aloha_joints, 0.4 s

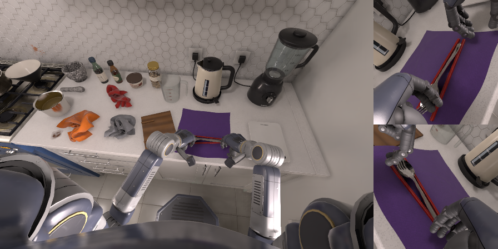R joints 13 -13 -10 120 17 -76 -31, 369 -151 483, 0 0 -100, 89 46 0, 27, tips 15 27 123, 21 69 125, 4 70 125, -13 71 122, -28 73 109. L joints -22 -6 -5 116 3 -73 -6, 365 34 482, 0 1 -100, -84 54 1, 33, tips 15 -23 124, 23 -71 125, 6 -70 125, -10 -40 66, -21 -39 59. Torso joints 725. Base. Head 6 57. Camera 101 7 1096, 54 5 -84, 10 -100 0
[-0.391, -0.112, -0.086, 2.020, 0.049, -1.272, -0.101, 0.34, 0.015, -0.023, 0.124, 0.023, -0.071, 0.125, 0.006, -0.070, 0.125, -0.010, -0.040, 0.066, -0.021, -0.039, 0.059, 0.234, -0.223, -0.170, 2.101, 0.295, -1.328, -0.547, 0.28, 0.015, 0.027, 0.123, 0.021, 0.069, 0.125, 0.004, 0.070, 0.125, -0.013, 0.071, 0.122, -0.028, 0.073, 0.109, 0.725, 0.000, 0.000, 0.000, 0.098, 0.999]

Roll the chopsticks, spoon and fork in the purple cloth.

[-0.389, -0.135, -0.086, 1.962, 0.049, -1.189, -0.107, 0.26, 0.015, -0.029, 0.124, 0.023, -0.068, 0.125, 0.006, -0.068, 0.125, -0.010, -0.040, 0.066, -0.021, -0.039, 0.059, 0.230, -0.254, -0.168, 2.045, 0.299, -1.244, -0.575, 0.33, 0.015, 0.024, 0.124, 0.021, 0.070, 0.125, 0.003, 0.070, 0.125, -0.013, 0.071, 0.122, -0.028, 0.072, 0.109, 0.725, 0.000, 0.000, 0.000, 0.098, 0.999]
